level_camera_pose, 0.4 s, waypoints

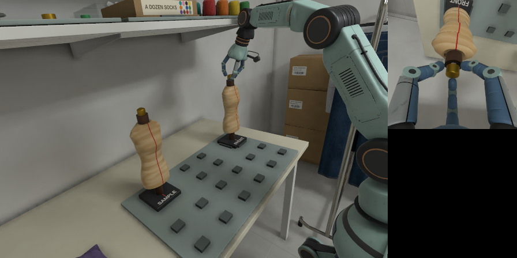R 160 190 1001, -29 92 26, -86 -13 -50, 35, tips 0 -25 147, 23 13 147, -22 13 147. Base. Camera 569, -4 41 91, 99 10 0
R540548500471592526414487450035t500500500i500500500m500500500 B500500500

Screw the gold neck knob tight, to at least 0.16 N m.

R540548501471592525445505417031t500501500i499499500m500499500
